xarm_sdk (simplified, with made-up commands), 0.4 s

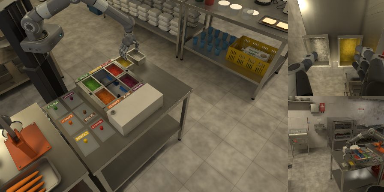R 680 203 940, -6 3 -100, -62 -78 2, 116, tips 0 -70 176, 30 69 178, 0 69 178, -30 68 178. Base. Camera 1140 -1083 1929, -18 63 -75, 97 22 -5
arm.set_servo_cartesian([679.8, 203.1, 939.8, 178.9, 3.7, -38.5])
arm.set_gripper_position(647)
arm.move_thumb(0.0, -70.5, 175.9)
arm.move_index(30.3, 68.7, 178.1)
arm.move_middle(0.0, 68.7, 178.1)
arm.move_ring(-30.3, 68.5, 178.2)
base.move(0.0, 0.0, 0.0)

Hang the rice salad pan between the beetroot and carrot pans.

arm.set_servo_cartesian([700.8, 277.8, 914.4, 179.1, 3.8, -34.3])
arm.set_gripper_position(649)
arm.move_thumb(0.0, -70.6, 175.8)
arm.move_index(30.3, 68.2, 177.7)
arm.move_middle(0.0, 69.1, 178.1)
arm.move_ring(-30.3, 68.9, 178.2)
base.move(-0.1, 0.0, 0.0)
